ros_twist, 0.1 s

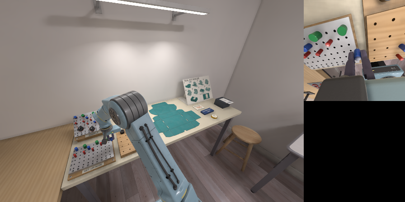R 549 208 63, 0 0 -100, 0 -100 0, 14. Camera 22 147 610, 79 -36 -50, -42 -91 0

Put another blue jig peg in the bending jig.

twist: {linear: {x: 0.002, y: 0.140, z: -0.041}, angular: {x: 0.00, y: 0.00, z: 0.00}}
gripper: {position: 0.000}
